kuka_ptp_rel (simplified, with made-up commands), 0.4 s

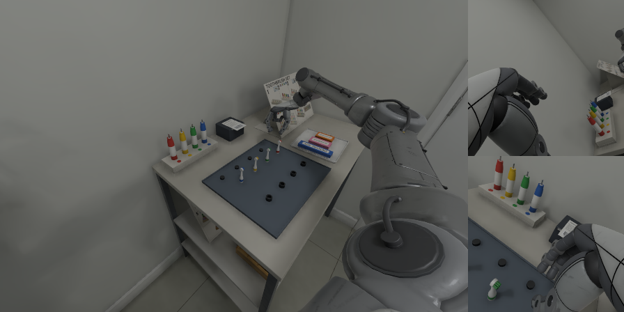R joints 53 78 -42 60 117 -71 -35, 659 -602 138, -9 21 -97, 89 46 2, 31, tips 15 27 134, 26 74 135, 7 74 135, -11 44 71. L joints 41 31 24 133 79 -93 3, 561 224 370, 42 -51 -75, -44 61 -66, 104, tips 9 10 133, 25 -112 135, 6 -113 135, -11 -113 131. Torso joints 684. Base. Head -32 37. Camera 129 -48 557, 67 -42 -61, -53 -85 0

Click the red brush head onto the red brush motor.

R: PTP_REL {A1 -1.92, A2 -1.83, A3 1.51, A4 -6.09, A5 0.74, A6 -1.62, A7 -6.33}
R: GRIP(28.7)
R: SET_thumb({thumb_x 1.2, thumb_y 1.1, thumb_z 1.1})
R: SET_index({index_x 0.0, index_y 0.1, index_z 0.0})
R: SET_middle({middle_x 0.0, middle_y 1.1, middle_z 0.0})
R: SET_ring({ring_x 0.0, ring_y -0.1, ring_z 0.3})
L: PTP_REL {A1 -0.02, A2 0.02, A3 0.05, A4 0.04, A5 0.05, A6 -0.01, A7 0.02}
